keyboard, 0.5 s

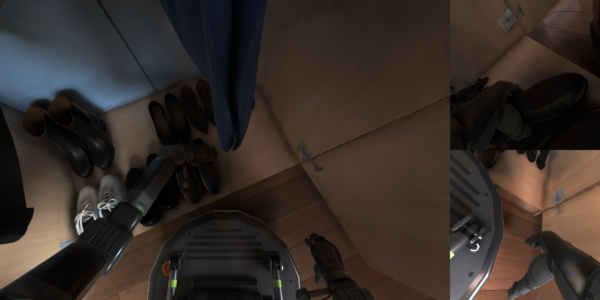R 288 701 -197, 13 93 -34, -1 34 94, 96, tips 15 -12 123, 21 104 125, 4 106 125, -13 106 122, -28 102 104. L -86 834 150, -7 100 -2, -94 -7 -33, 56, tips 16 -13 124, 21 -85 126, 4 -84 125, -13 -82 122, -27 -88 109. Base. Head 0 46. Camera 872, 0 97 24, 100 0 0

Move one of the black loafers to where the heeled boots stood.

L> d1 r12 w1 x17 middle -1 1 -1 ring 0 2 0
